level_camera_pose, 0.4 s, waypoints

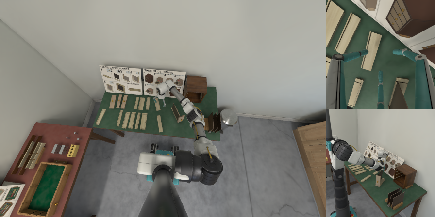R -26 1133 566, -5 100 5, 100 5 1, 86, tips 0 -50 200, 43 25 200, -42 25 199. Base. Camera 1181, 0 92 40, 100 0 0
R493783391495600505600505501086t500500500i500500500m500500500 B500500500

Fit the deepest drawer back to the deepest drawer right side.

R493785394500600500599500489087i501500500
